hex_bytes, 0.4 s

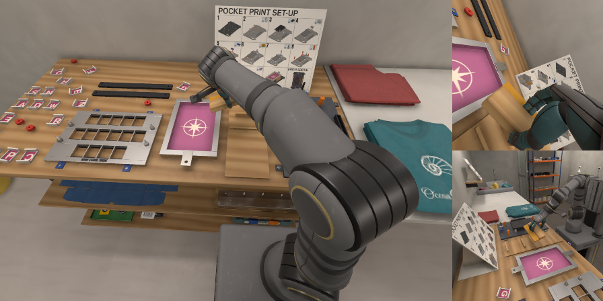R 7 394 483, 28 95 11, -16 -6 99, 41, tips 13 12 105, 17 65 105, 3 66 105. Base. Head 3 54. Camera 542, 0 81 58, 100 0 0

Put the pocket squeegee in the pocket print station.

3C76BF9AAA3D591470ABF800800800800800800800800800800800800800800
